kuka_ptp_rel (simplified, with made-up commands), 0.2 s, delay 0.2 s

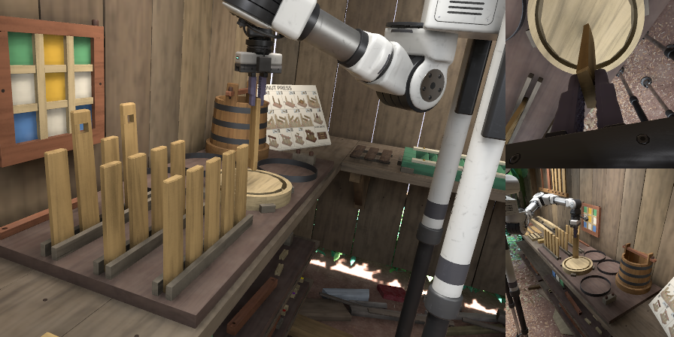R joints -45 108 79 123 67 88 -29, 597 -139 290, -4 -3 -100, -77 -64 4, 12. Torso joints 688. Base. Camera 277 889 430, 28 -92 -29, -94 -32 10

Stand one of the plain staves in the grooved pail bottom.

PTP_REL {A1 4.53, A2 0.87, A3 1.03, A4 -0.32, A5 0.34, A6 -1.69, A7 -9.96}
GRIP(0.2)
SET_torso({t1 1.0})
